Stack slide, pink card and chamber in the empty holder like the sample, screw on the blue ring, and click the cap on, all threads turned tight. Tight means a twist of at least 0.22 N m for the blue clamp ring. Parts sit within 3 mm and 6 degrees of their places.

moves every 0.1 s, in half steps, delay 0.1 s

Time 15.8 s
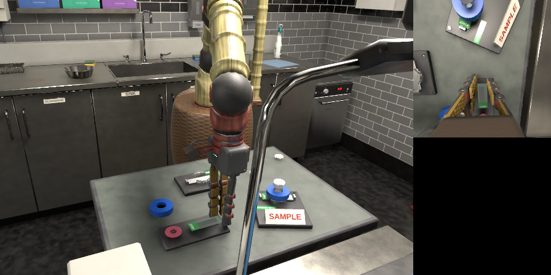C524 R513611395500600500545500411025e509500494

R499470504500502498500
R499460504494518499500
R497456505488540498500
R493454511479566495500
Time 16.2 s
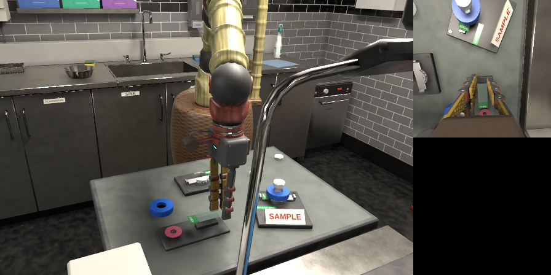C524 R513605396500600496533496406025e509495498

R486454518474582489500
R480460531472592486500
R475466540473594482500
R470474547477594479500
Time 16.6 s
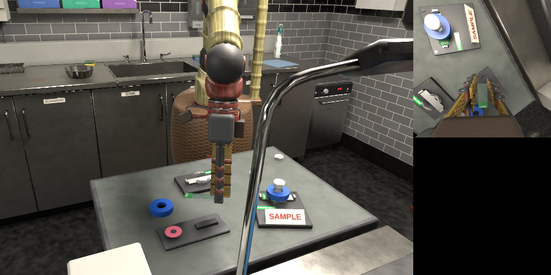C524 R510597401501597477473478406025e507482513

R467482549480592474500
R465490553486590472500
R463494556490590471500
R464496558496590470500
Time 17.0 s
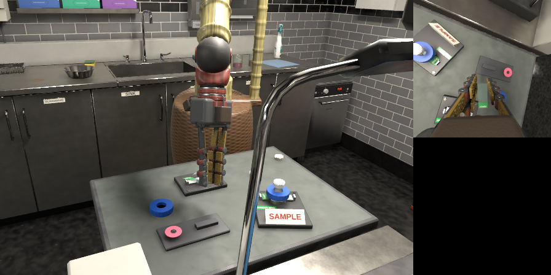C524 R503595411500594466419480444025e505475526

R464498558500590470500
R464500558503590467500
R464504558505590463500
R465508555507588461500
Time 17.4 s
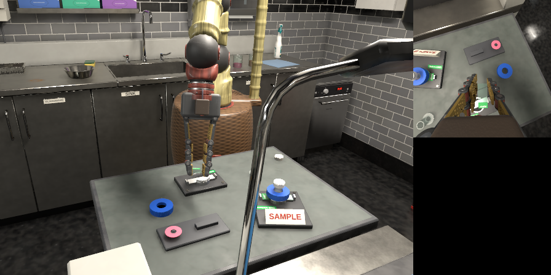C524 R496595422500594467400501503025e502471534

R469514553509588460500
R472522546511586460500
R477530540511586460500
R484532529511580464500
